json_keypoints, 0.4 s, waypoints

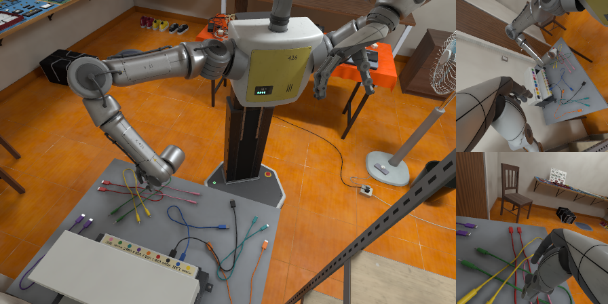R 280 -540 64, 19 -25 -95, -82 -57 -2, 11, tips 16 31 122, 18 70 123, 7 47 80, -10 44 71. L 440 28 566, 50 0 -86, 13 99 8, 104, tips 9 10 133, 25 -112 135, 7 -113 135, -11 -113 131. Base. Camera 879 -369 923, -63 17 -76, 21 98 4
{"right": {"points": [256.3, -510.8, 177.5, 292.4, -531.5, 63.8, 266.9, -549.4, 63.3], "thumb": [16.5, 31.2, 122.4], "index": [17.9, 70.3, 123.4], "middle": [6.8, 46.8, 79.8], "ring": [-10.4, 43.9, 71.1]}, "left": {"points": [379.5, 27.4, 669.9, 448.3, 89.0, 571.4, 431.8, -33.2, 561.2], "thumb": [8.8, 9.9, 133.1], "index": [24.9, -112.4, 134.9], "middle": [6.5, -112.6, 135.3], "ring": [-11.3, -113.3, 131.3]}, "base": [0.0, 0.0, 0.000]}

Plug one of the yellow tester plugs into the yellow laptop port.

{"right": {"points": [115.4, -568.4, 175.2, 141.0, -589.6, 58.9, 112.2, -601.5, 58.9], "thumb": [16.9, 30.8, 122.4], "index": [17.3, 70.7, 123.3], "middle": [6.7, 46.8, 79.3], "ring": [-10.3, 43.9, 71.2]}, "left": {"points": [379.7, 27.6, 670.0, 448.4, 89.2, 571.4, 432.0, -32.9, 561.2], "middle": [6.5, -112.5, 135.3]}, "base": [0.1, -0.1, 0.000]}
